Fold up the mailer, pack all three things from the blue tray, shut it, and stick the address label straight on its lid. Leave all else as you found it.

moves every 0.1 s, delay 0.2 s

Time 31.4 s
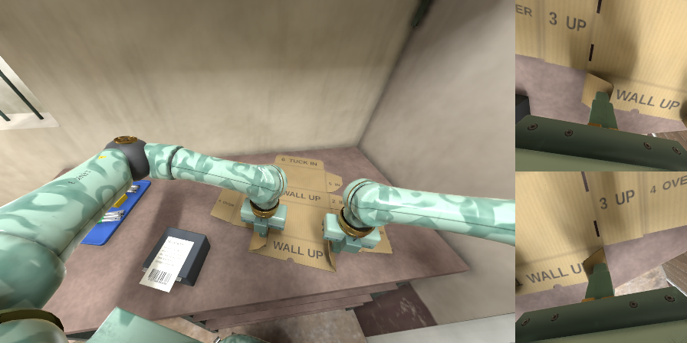C543 R554624299501600500597499477000e614550267 L506623311499600500597501478000e436559319 E515543

R497514500 L503513499
L500507499
R501499499 L498500500
R506487499 L494489501
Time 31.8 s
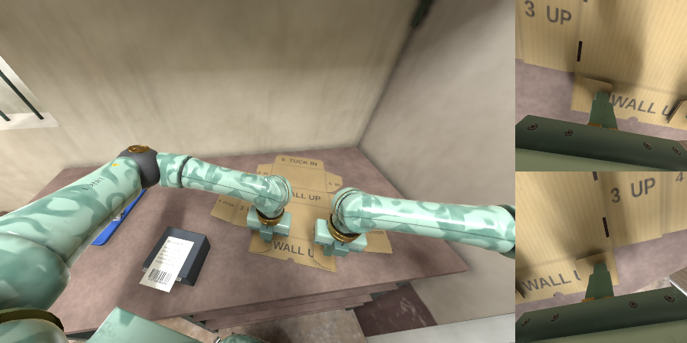C543 R552629299501600500597499477000e612554268 L508628311500600500598500478000e438562319 E515543

R512477498 L488478502
R521475495 L479475505e477485501
R529479494 L471479508e469489498
R536486498 L467486513
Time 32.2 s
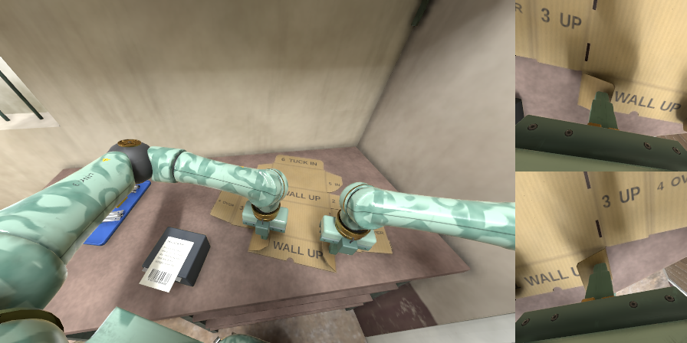C543 R556623298500600500597500478000e615550266 L504622312500600500597500478000e435559319 E515543

R539491503 L466491521
R541494513 L468494530500500500500
R541496521 L473496537
R537498529 L480499542
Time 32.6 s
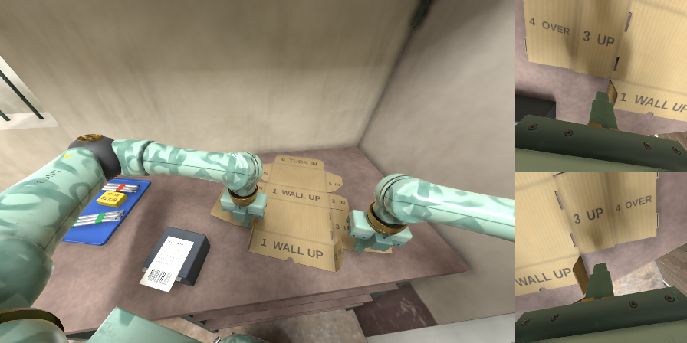C543 R572617299500600500597500478000e624546255 L490617319500600500597500478000e420555317 E515543

R532500535 L487501546
R527502540 L493502548
R524503542 L496503548
R523503542 L497503549
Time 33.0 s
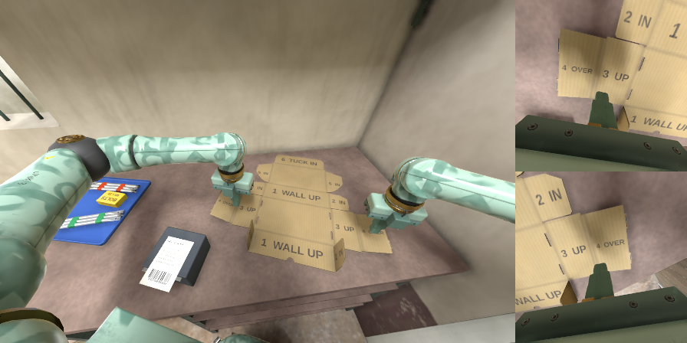C543 R587617312500600499597500478000e625546253 L482616338500600499597500478000e414554315 E515543

R522504541 L498505548
R518510538 L501510542502500500500
R511517532 L503517534
R503524521 L506523521
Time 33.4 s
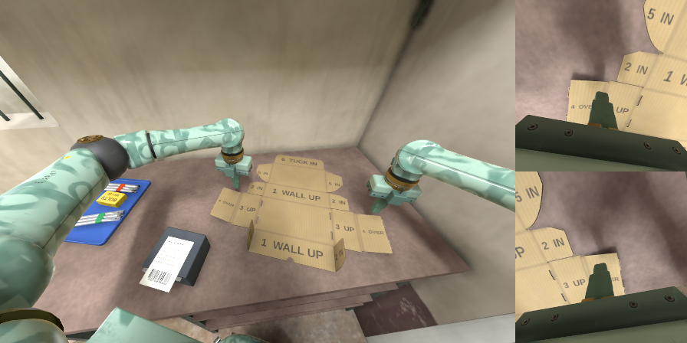C543 R597619330500600499597500478000e618549262 L480618358500600499597499478000e421555317 E515543

R496526511 L508526508
R490520505 L511521500
R486513503 L513513497
R483507503 L517506495
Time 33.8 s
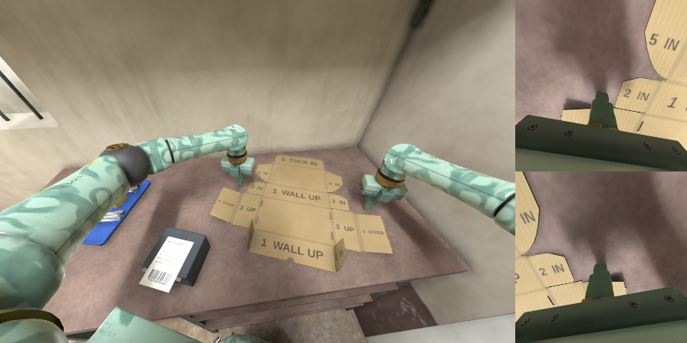C543 R598629338500600499597500478000e609556270 L484629366500600499597500478000e432562318 E515543

R481502504 L518502495
R484500503 L516501496
R489501502 L513501496
R494501502 L509501497
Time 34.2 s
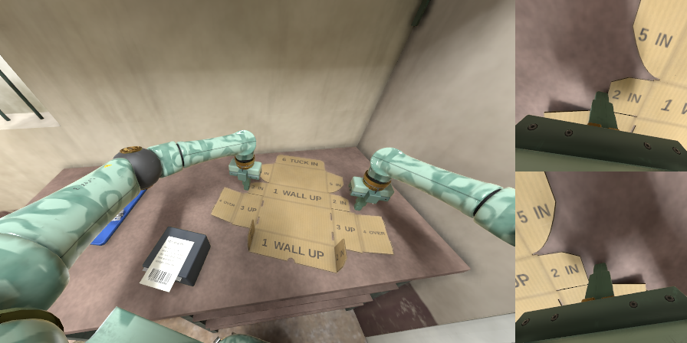C543 R591631340501600500597499478000e605557273 L490631365500600500597500478000e437563319 E515543

L507502498
hold
hold
R496499501 L505500498
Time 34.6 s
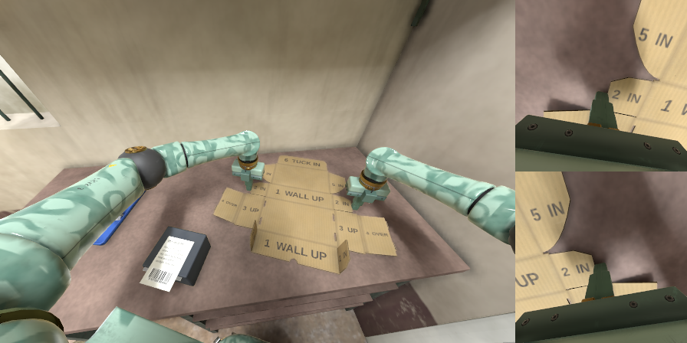C543 R590631341502600500597498477000e605557274 L491631365499600500598501478000e438563319 E515543

R495497501 L505498498499501498500
R494492501501501502500 L506493498
R493486501 L506486498500501498500
R491481501 L509481497
R489480502 L511480496
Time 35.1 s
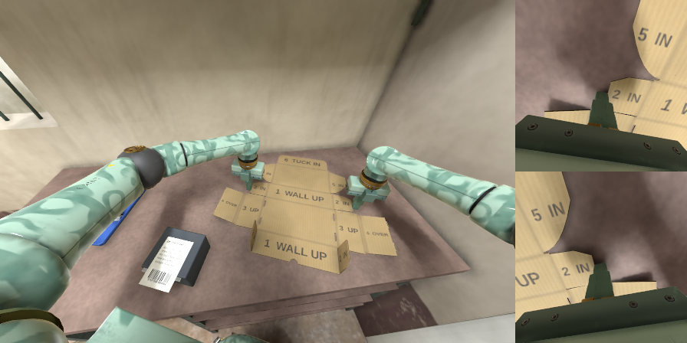C543 R590630340502600500597498477000e605557273 L491630364499600500597501477000e438562318 E515543

R488483503 L512482496
R489488502 L511487496
R496497501500500501500 L504496498
R505506499 L495506500
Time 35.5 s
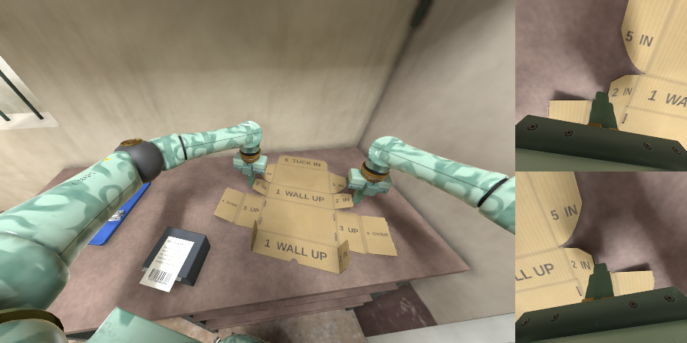C543 R587622341501600500597499477000e606553274 L494622364499600501597501477000e438559320 E515543

R515512496 L485512503
R521514494 L480514505
R518513495 L482513504500500500500
R511512497 L489511502
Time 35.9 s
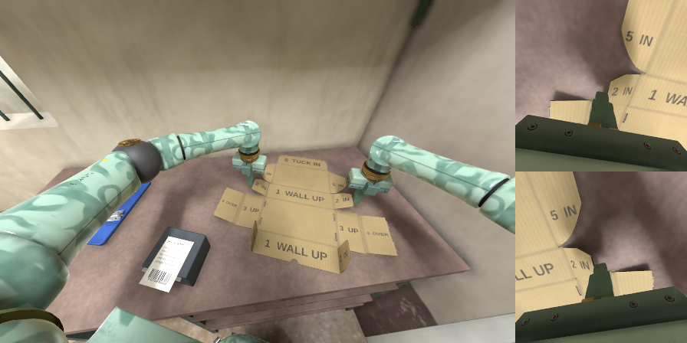C543 R589624340501600500597499477000e606553273 L492623364500600500597500477000e436559319 E515543

R505507499 L495506501
R501502499 L498502500
hold
hold
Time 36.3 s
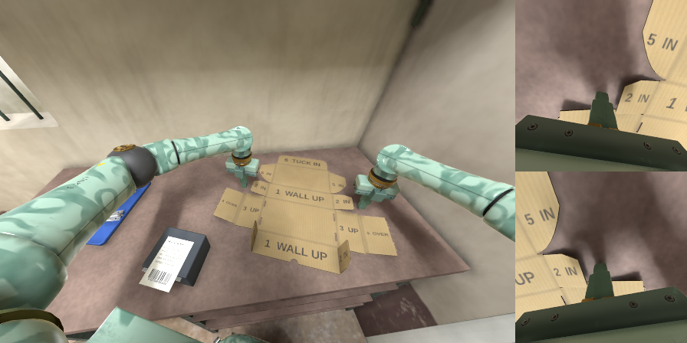C543 R595629339500600500597500477000e608556271 L486628366500600500597500477000e433562318 E515543

hold
hold
R495500501e497497503 L505501499
R491501502 L510501498
R491501502 L511501498
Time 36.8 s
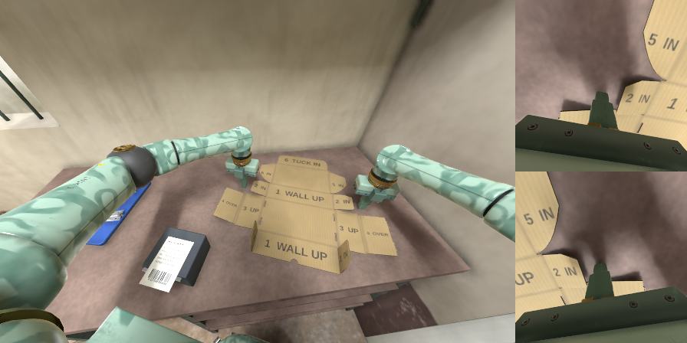C543 R595629339500600500597500477000e607556271 L486628366500600500597500477000e434562318 E515543

R492500501 L511500498
R490495502 L510495498
R489489502 L510489497
R486482503 L514482496
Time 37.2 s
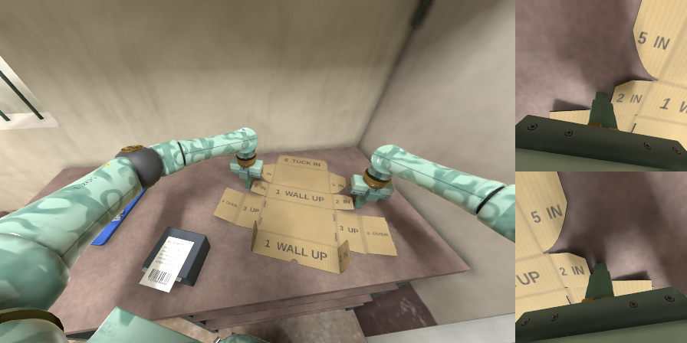C543 R591629340500600500597500476000e606556272 L491629365500600500597500477000e437562319 E515543

R480479504 L520479494
R474482505 L526481493
R470488506 L529487492
R470494507 L530494492
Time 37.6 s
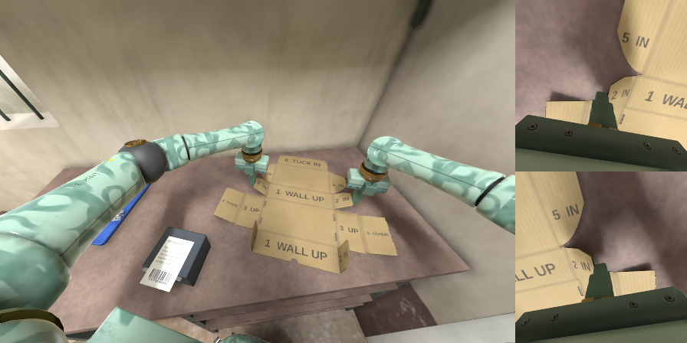C543 R586622342501600500597499477000e605552275 L496621365499600501597501477000e440559320 E515543

R472496507500500501500 L528497493
R473503506 L526503492
R475509505 L524509493
R480515504 L520515494
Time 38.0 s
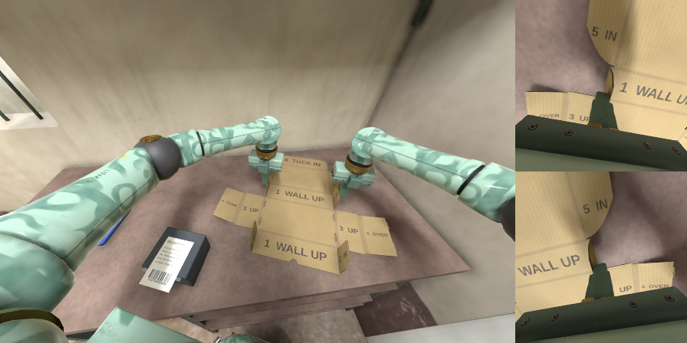C543 R572619345500600500597500477000e596551280 L510618361500600500597500477000e452557319 E515543

R485519503 L515519495
R490519501 L509519497
R495516501 L505516499
R498511500 L502510499
